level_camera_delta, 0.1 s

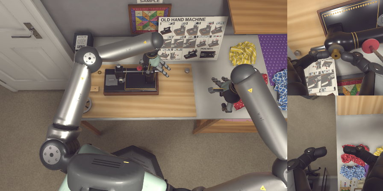R 344 821 274, 0 100 0, -5 0 100, 30, tips 0 -25 129, 23 102 129, 0 23 131, -23 103 129. L 35 981 522, 1 100 -1, -95 1 31, 20, tips 0 20 129, 23 -101 130, 0 -18 131, -23 -99 132. Base. Camera 1199, -1 94 34, 100 1 0

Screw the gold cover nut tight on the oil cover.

R500500500500500500501t500500500i500501500m500500500r500500500 L500500500500500500499t500499500i500500500m500501500r500496496 B500500500
